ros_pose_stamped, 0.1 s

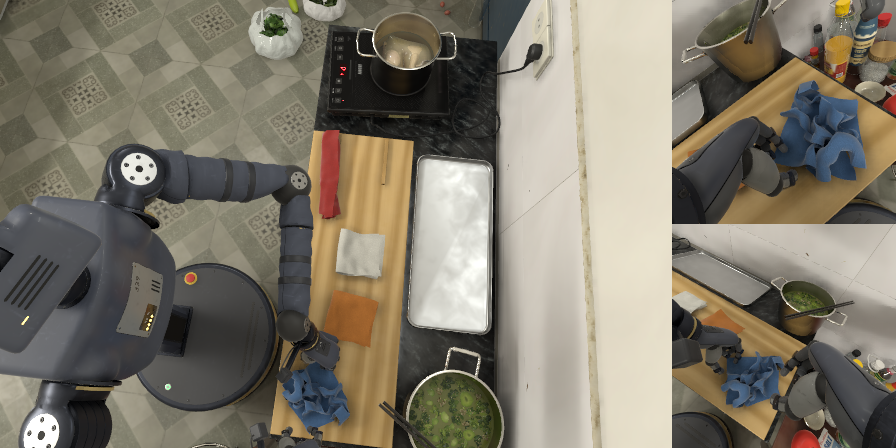R 431 -211 919, -17 32 -93, 98 14 -14, 17, tips 15 25 125, 16 70 125, 7 43 74, -10 41 66, -21 39 60. L 440 -67 779, -25 -18 -95, -96 20 21, 17, tips 15 -24 125, 15 -69 125, 7 -44 75, -10 -40 66, -22 -39 60. Base. Camera 484 -89 2007, -2 31 -95, 99 11 1
right_pose: {position: {x: 0.4308, y: -0.2113, z: 0.9187}, orientation: {x: -0.654, y: -0.733, z: -0.064, w: 0.176}}
right_gripper: {position: 0.0167}
right_thumb: {thumb_x: 0.0150, thumb_y: 0.0247, thumb_z: 0.1246}
right_index: {index_x: 0.0155, index_y: 0.0696, index_z: 0.1252}
right_middle: {middle_x: 0.0067, middle_y: 0.0432, middle_z: 0.0739}
right_ring: {ring_x: -0.0098, ring_y: 0.0406, ring_z: 0.0658}
right_little: {little_x: -0.0213, little_y: 0.0392, little_z: 0.0596}
left_pose: {position: {x: 0.4404, y: -0.0669, z: 0.7794}, orientation: {x: 0.631, y: -0.761, z: -0.012, w: 0.153}}
left_gripper: {position: 0.0171}
left_thumb: {thumb_x: 0.0147, thumb_y: -0.0244, thumb_z: 0.1246}
left_index: {index_x: 0.0153, index_y: -0.0691, index_z: 0.1254}
left_middle: {middle_x: 0.0067, middle_y: -0.0439, middle_z: 0.0745}
left_ring: {ring_x: -0.0099, ring_y: -0.0404, ring_z: 0.0661}
left_little: {little_x: -0.0216, little_y: -0.0390, little_z: 0.0599}
base: {forward: 0.0000, left: 0.0000, turn_left: 0.000}

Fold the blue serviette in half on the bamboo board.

right_pose: {position: {x: 0.4309, y: -0.2115, z: 0.9189}, orientation: {x: -0.654, y: -0.733, z: -0.065, w: 0.175}}
right_gripper: {position: 0.0165}
right_thumb: {thumb_x: 0.0152, thumb_y: 0.0245, thumb_z: 0.1246}
right_index: {index_x: 0.0155, index_y: 0.0697, index_z: 0.1251}
right_middle: {middle_x: 0.0066, middle_y: 0.0425, middle_z: 0.0735}
right_ring: {ring_x: -0.0098, ring_y: 0.0405, ring_z: 0.0659}
right_little: {little_x: -0.0211, little_y: 0.0393, little_z: 0.0597}
left_pose: {position: {x: 0.4406, y: -0.0668, z: 0.7765}, orientation: {x: 0.630, y: -0.761, z: -0.011, w: 0.153}}
left_gripper: {position: 0.0172}
left_thumb: {thumb_x: 0.0148, thumb_y: -0.0240, thumb_z: 0.1246}
left_index: {index_x: 0.0153, index_y: -0.0693, index_z: 0.1254}
left_ring: {ring_x: -0.0099, ring_y: -0.0405, ring_z: 0.0658}
left_little: {little_x: -0.0215, little_y: -0.0391, little_z: 0.0600}
